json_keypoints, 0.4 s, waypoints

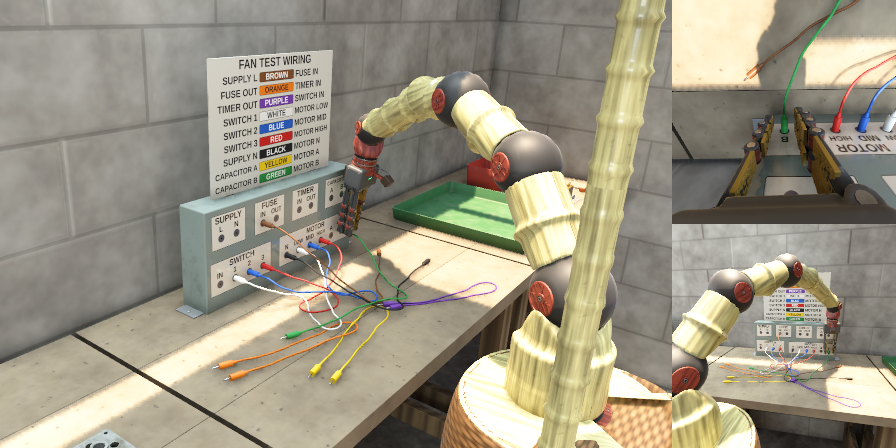R 731 -401 87, 18 0 -98, -3 100 0, 34. Base. Camera -177 928 681, 55 -76 -35, -80 -60 4
{"arm": {"points": [709.4, -401.4, 204.7, 731.7, -428.0, 86.8, 730.2, -374.4, 86.6]}, "base": [0.0, 0.0, 0.000]}

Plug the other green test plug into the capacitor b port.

{"arm": {"points": [688.0, -392.0, 278.7, 712.5, -416.3, 160.7, 704.6, -363.1, 160.4]}}
